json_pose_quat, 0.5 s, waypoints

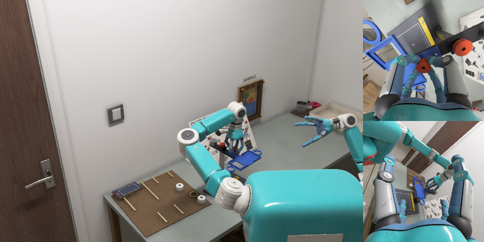R 391 -106 405, -28 96 -7, 96 28 1, 126, tips 0 -73 123, 72 0 123, 0 72 123, -72 0 123. L 493 195 258, 2 1 -100, 52 85 2, 21, tips 0 17 122, 17 0 122, 0 -17 123, -18 0 122. Base. Camera -1064 450 1253, 88 0 -47, -1 -100 -3
{"right": {"position": [0.391, -0.106, 0.405], "rotation": [0.544, -0.435, -0.587, -0.411], "gripper": 0.126, "thumb": [0.000, -0.073, 0.123], "index": [0.072, 0.000, 0.123], "middle": [0.000, 0.072, 0.123], "ring": [-0.072, 0.000, 0.123]}, "left": {"position": [0.493, 0.195, 0.258], "rotation": [0.005, 0.270, 0.963, 0.009], "gripper": 0.021, "thumb": [0.000, 0.017, 0.122], "index": [0.017, 0.000, 0.122], "middle": [0.000, -0.017, 0.123], "ring": [-0.018, 0.000, 0.122]}, "base": [0.000, 0.000, 0.000]}

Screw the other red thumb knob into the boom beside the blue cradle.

{"left": {"position": [0.493, 0.194, 0.245], "rotation": [0.009, 0.269, 0.963, 0.011], "gripper": 0.006, "thumb": [0.000, -0.015, 0.097], "index": [-0.024, 0.000, 0.084], "middle": [0.000, 0.025, 0.081], "ring": [0.024, 0.000, 0.083]}}
